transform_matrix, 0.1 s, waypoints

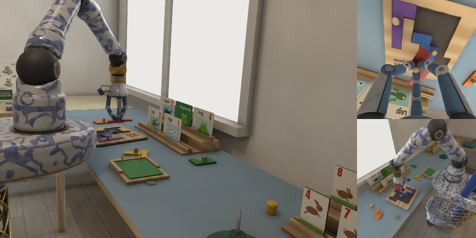R 434 306 829, 0 -1 -100, 23 97 -1, 8, tips 0 -13 146, 9 6 146, -11 6 146. Base. Camera -138 -970 1127, 56 80 -21, 82 -56 6
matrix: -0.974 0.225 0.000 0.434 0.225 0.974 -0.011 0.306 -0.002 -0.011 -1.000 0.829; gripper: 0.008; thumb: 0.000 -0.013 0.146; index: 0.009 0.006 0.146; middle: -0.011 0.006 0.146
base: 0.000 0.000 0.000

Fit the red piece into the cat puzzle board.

matrix: -0.996 -0.093 0.006 0.432 -0.093 0.996 -0.009 0.370 -0.005 -0.009 -1.000 0.801; gripper: 0.000; thumb: 0.000 -0.001 0.140; index: -0.006 -0.002 0.136; middle: 0.003 -0.002 0.137
